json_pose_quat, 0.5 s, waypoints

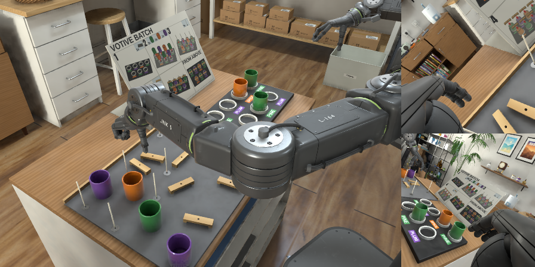R 520 -256 187, -3 44 -90, 59 73 34, 81, tips 13 -10 103, 18 89 104, 3 90 105, -11 90 102, -24 88 86. L 494 566 123, 0 -1 -100, -98 -22 0, 70, tips 12 3 105, 20 -80 106, 5 -80 105, -8 -34 55, -18 -33 50. Base. Camera -129 807 662, 63 -46 -62, -59 -81 1
{"right": {"position": [0.520, -0.256, 0.187], "rotation": [0.084, -0.299, -0.927, -0.210], "gripper": 0.081, "thumb": [0.013, -0.010, 0.103], "index": [0.018, 0.089, 0.104], "middle": [0.003, 0.090, 0.105], "ring": [-0.011, 0.090, 0.102], "little": [-0.024, 0.088, 0.086]}, "left": {"position": [0.494, 0.566, 0.123], "rotation": [0.003, 0.781, -0.625, 0.003], "gripper": 0.070, "thumb": [0.012, 0.003, 0.105], "index": [0.020, -0.080, 0.106], "middle": [0.005, -0.080, 0.105], "ring": [-0.008, -0.034, 0.055], "little": [-0.018, -0.033, 0.050]}, "base": [0.000, 0.000, 0.000]}

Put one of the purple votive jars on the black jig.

{"right": {"position": [0.520, -0.255, 0.187]}, "left": {"position": [0.487, 0.675, 0.101], "rotation": [0.000, 0.821, -0.571, 0.001], "ring": [-0.008, -0.034, 0.056], "little": [-0.018, -0.034, 0.049]}}
